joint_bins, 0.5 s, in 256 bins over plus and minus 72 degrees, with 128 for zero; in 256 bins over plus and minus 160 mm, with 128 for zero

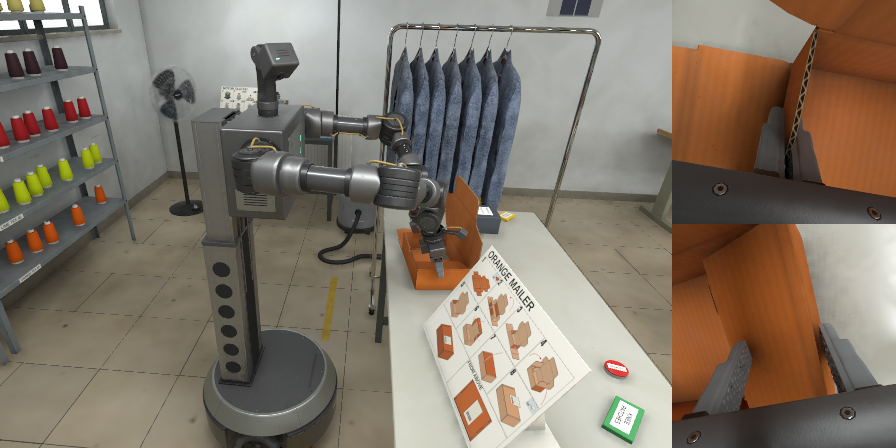R joints 94 19 -114 90 -52 -7 -24, 604 -109 75, 26 19 -95, 10 -98 -17, 59. L joints 89 12 -119 89 -57 -26 -9, 611 125 24, 44 4 -90, 8 -100 0, 3. Torso joints 735. Base. Camera 377 -1264 795, -8 89 -45, 99 10 2

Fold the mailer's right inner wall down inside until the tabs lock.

123 117 122 114 123 124 126 106 128 128 128 128 128 128 128 0 128 128 128 128
